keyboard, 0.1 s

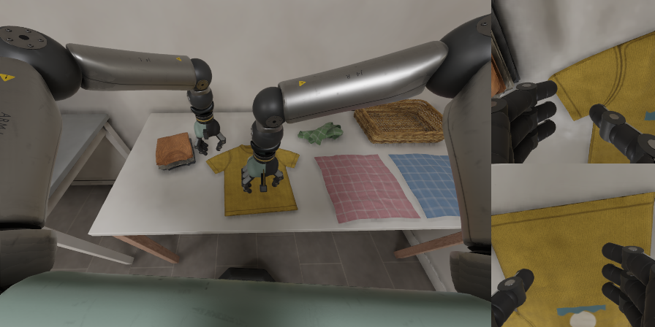R 50 507 306, 0 100 0, -100 0 -3, 69, tips 0 -50 145, 23 37 147, 0 37 147, -23 37 147. L -140 520 485, 0 100 0, 100 0 6, 33, tips 0 26 145, 23 -25 146, 0 -25 146, -23 -25 146. Base. Camera 613, 0 79 61, 100 0 0

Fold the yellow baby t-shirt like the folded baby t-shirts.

R> a9 f3 s5 x18 thumb 0 3 0 L> a1 f3 z2
